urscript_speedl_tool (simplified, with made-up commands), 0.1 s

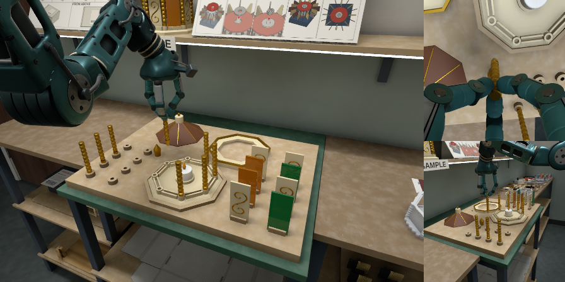R -125 272 637, 0 100 0, -87 0 -49, 7, tips 0 -10 151, 10 6 152, -11 7 151. Base. Camera 1242, -1 49 87, 100 1 0

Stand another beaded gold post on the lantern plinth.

speedl(in_tool([0.143, -0.090, 0.030, 0.00, 0.00, 0.00]), a=5)
rq_move(255)
set_thumb([0.000, 0.000, 0.000])
set_index([0.000, 0.000, 0.000])
set_middle([0.000, 0.000, 0.000])
set_base([0.000, 0.000, 0.00])
